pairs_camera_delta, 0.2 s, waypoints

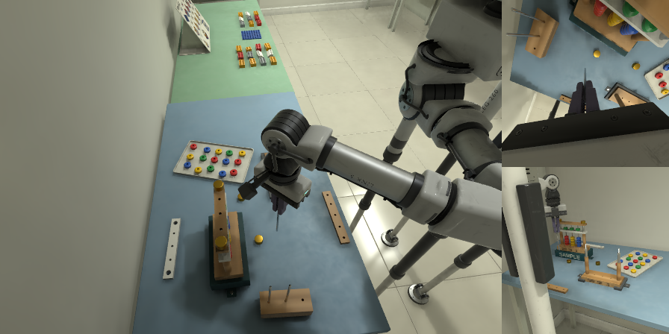R 65 92 616, 3 66 75, -76 -47 45, 4. Base. Camera 1521, -4 -67 -75

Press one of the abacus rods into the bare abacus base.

position x=-13 y=-38 z=+40 rotation rx=+0.4 ry=-0.2 rz=-0.3 grip=-4 | base forward=+0 left=+0 turn_left=+0.0
